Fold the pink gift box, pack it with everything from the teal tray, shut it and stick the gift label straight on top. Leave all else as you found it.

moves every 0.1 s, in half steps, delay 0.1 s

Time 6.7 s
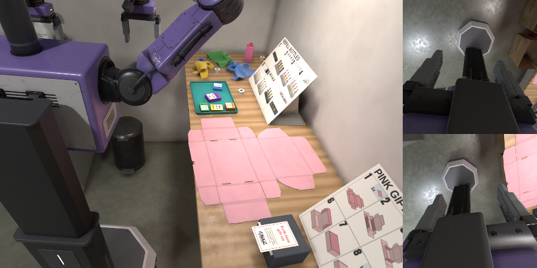C541 R455597482500600500600500496094e514542419 L374603475500600500600500495094e295550444

B562500500
B554500501
B545500500
B533500500
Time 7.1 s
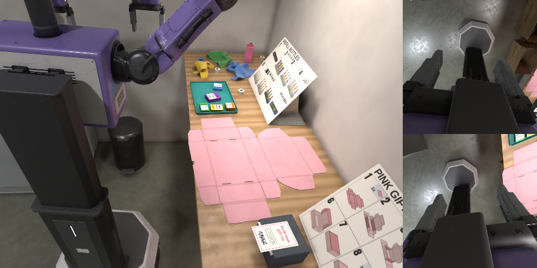C541 R456598504500600500600500496094e515542444 L375603498500600500600500495094e296550469

B522500500
hold
B502500497
B499500490
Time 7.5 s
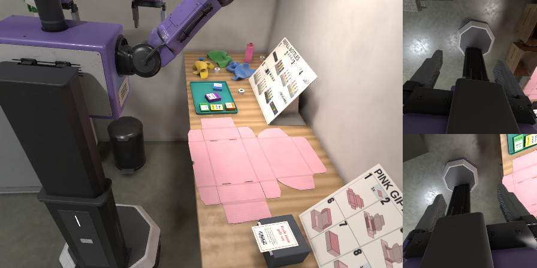C541 R456598515500600500600500496094e516542454 L375603508500600500600500495094e296550479

B500500481
B500500473
B500500466
B500500459
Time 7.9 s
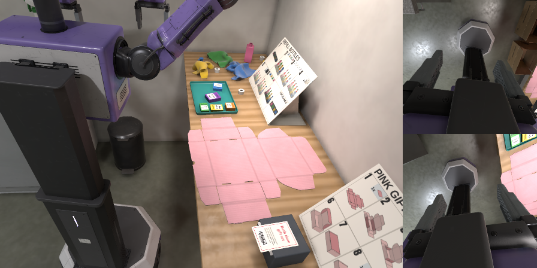C541 R460597511500600500600500492094e517542449 L379603508500600500600500491094e299550483

L502500499 B500500451
R500498494 L502498496 B500500445
B500500439
R503500497 B500500434
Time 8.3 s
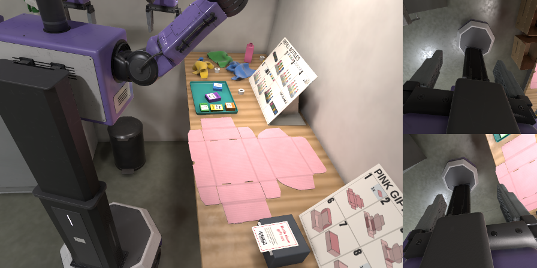C541 R473597501500600500597500477094e519542434 L392603511500600500597500476094e308550497

B500500428
L503500500 B500500423
L502500499 B500500419
B500500416
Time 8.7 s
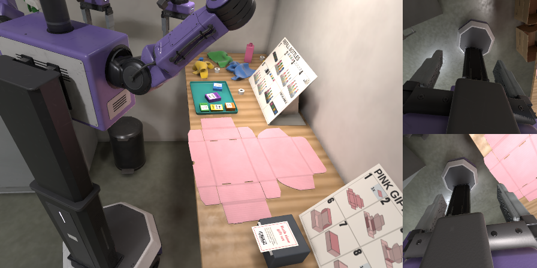C541 R488598486500600500591500458094e520542411 L411603511500600500590500457094e324550514

B500500413
B500500410
L500500500 B500500409
B500500408
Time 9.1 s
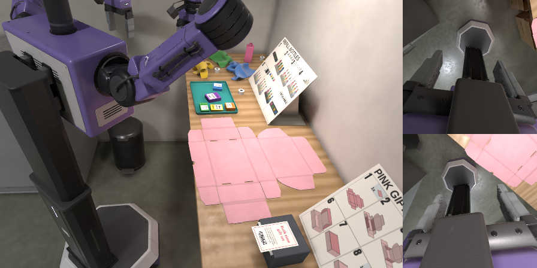C541 R501597463500600500578500437094e514542383 L432603507500600500577500437094e349550530

B500500408
B500500408
B500500410
B500500412
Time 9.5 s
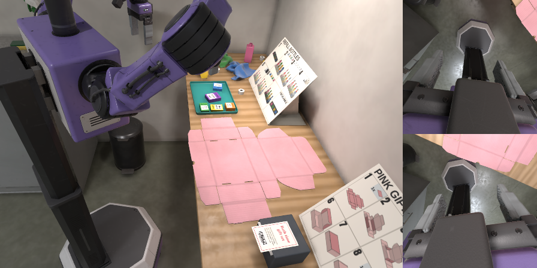C541 R508597437500600500559500419094e501542357 L453603496500600500559500419094e378550540

B500500415
B500500418
B500500422
B500500426
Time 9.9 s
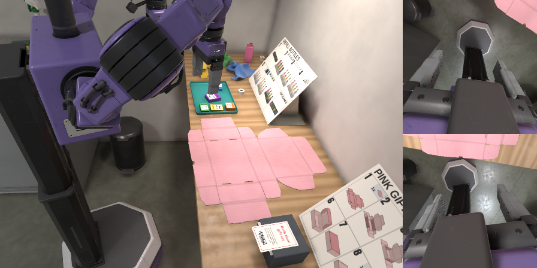C541 R509597412500600500539500408094e482542335 L469603483500600500538500408094e407550543

B500500432
B500500437
L498500501 B500500444
B500500450
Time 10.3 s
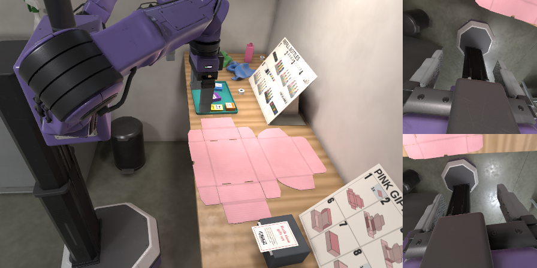C541 R505597392500600500521500402094e464542322 L479603469500600500520500402094e430550540

B500500457
R500500503 B500500464
B500500472
L500500503 B500500479
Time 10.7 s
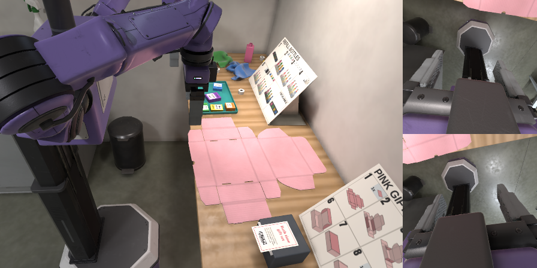C541 R501598381500600500510500400094e451542315 L484603460500600500509500400094e445550536

B500500487
L498500504
hold
hold
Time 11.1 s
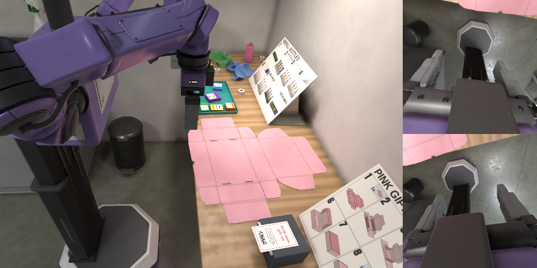C541 R500598378500600500506500400094e447542313 L485603458500600500506500400094e449550534

R501500502
hold
hold
hold
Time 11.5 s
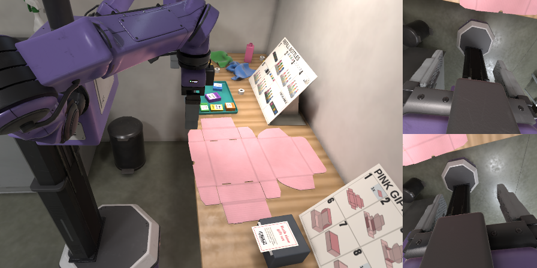C541 R500598378500600500506500400094e447542313 L485603458500600500506500400094e449550534

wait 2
L506502500500500497500
L517506501502498490500
L535510501506494482500
L555514500507490471500
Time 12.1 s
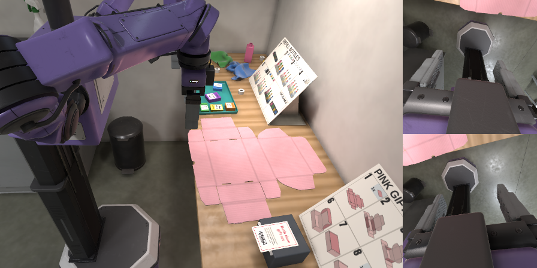C541 R500598378500600500506500400094e447542313 L486603458502600500506500400094e449550534

L578516499509488458500
L599514499509488445500
L617510495507488434500
L631500488505492422500e508478472
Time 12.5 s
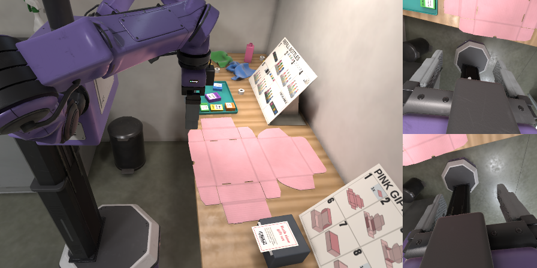C541 R500598378500600500506500400094e447542313 L498606458522597506512503401094e450549532

L638486474501498415500e510474468
L638472456496508409500e509470461
L630460434489520407500e510472460
L612454410485534408500e511472457
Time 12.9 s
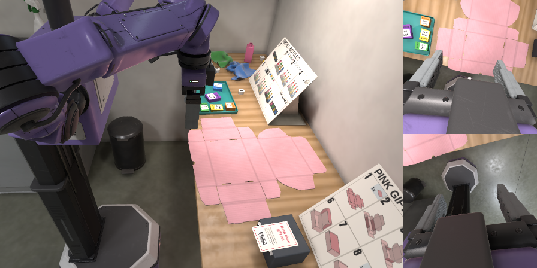C541 R500597378500600500506500400094e447542313 L515605456555583508515499401094e452546528

L586454385483550415500e511472454
L551462362480566425500e510472450
L510480345484580438500e508472448
L465510335489592457500e507472447
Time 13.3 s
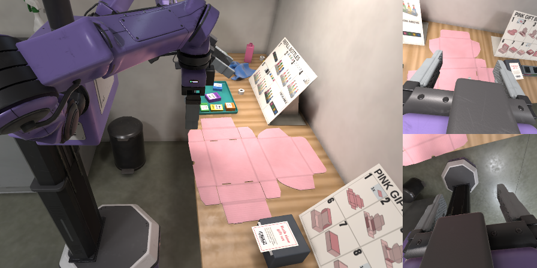C541 R500598378500600500506500400094e447542313 L531598439587547484488489401094e454541521

L423546342498600476500e507474447
L388586362510604494500e506474445
L361624395525604510500e504476446
L345656438541598523500e503478445
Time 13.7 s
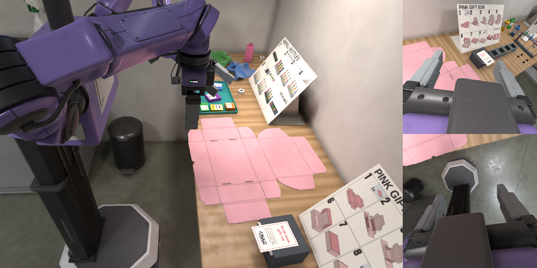C541 R500598378500600500506500400094e447542313 L522603416574535443442492419094e455537512

L341678486557588533500e501480446
L348688537568576537500e500480445
L363688583579562538500e499482446
L384676623585550532500e497484447
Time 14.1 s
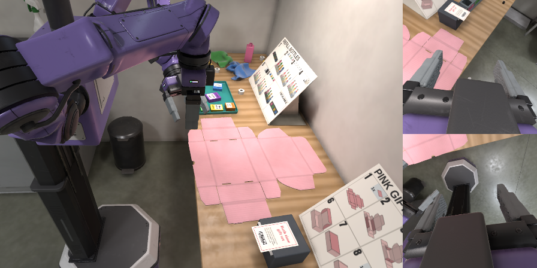C541 R500598378500600500506500400094e447542313 L499628412538560430413498452094e455534504

L410654650590538526500e497486450
L436630665590528516500e497488453
L458602670586520508500e496490456
L476578663578516502500e496490459
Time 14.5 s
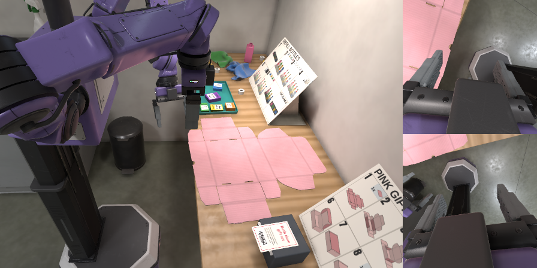C541 R500598378500600500506500400094e447542313 L486651433516589457404503471094e455532497

L494554650570510496500e496492464
L504536631560508491500e496494467
L510522610549506490500e497494471
L512512585539504490500e496496477
